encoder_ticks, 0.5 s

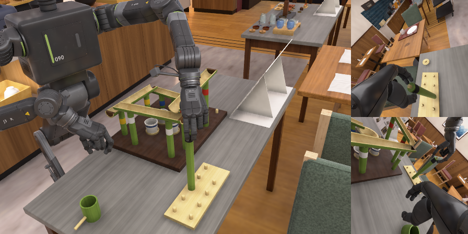R joints 50 50 -58 119 61 -64 11, 419 -128 180, 0 0 -100, 65 76 0, 37, tips 15 21 125, 24 72 126, 6 73 125, -10 41 66, -22 39 59. L joints 105 16 -125 60 122 -35 -6, 649 71 254, 0 0 -100, -78 63 0, 32, tips 15 -24 124, 24 -71 125, 6 -71 125, -10 -40 67, -21 -39 60. Torso joints 327. Base. Camera 1198 -459 801, -63 55 -54, 69 72 -6
2619,2618,1389,3396,2740,1323,2168,37,15,21,125,24,72,126,6,73,125,-10,41,66,-22,39,59,3248,2235,628,2734,3441,1651,1976,32,15,-24,124,24,-71,125,6,-71,125,-10,-40,67,-21,-39,60,327,0,0,2048

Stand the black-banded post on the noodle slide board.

2619,2618,1389,3396,2740,1323,2168,37,15,21,125,24,72,126,6,73,125,-10,41,66,-21,39,59,3242,2235,627,2735,3436,1658,1979,6,15,-31,124,24,-61,125,6,-61,125,-10,-39,66,-20,-39,60,327,0,0,2048
